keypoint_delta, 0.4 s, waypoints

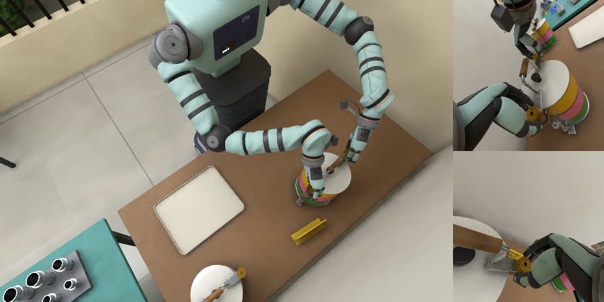R 232 813 245, 0 100 0, 13 0 -99, 33, tips 13 17 105, 18 62 106, 3 62 106. L 371 812 366, 0 100 -1, 25 1 97, 32, tips 13 -17 105, 18 -62 106, 3 -61 105. Base. Camera 1020, -5 90 43, 100 6 0

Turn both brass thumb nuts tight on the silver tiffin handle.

R501501501492499502509499496t500499500i499500500m500499500 L500500500492499506506499495t500500500i500501500m500501500 B500500500
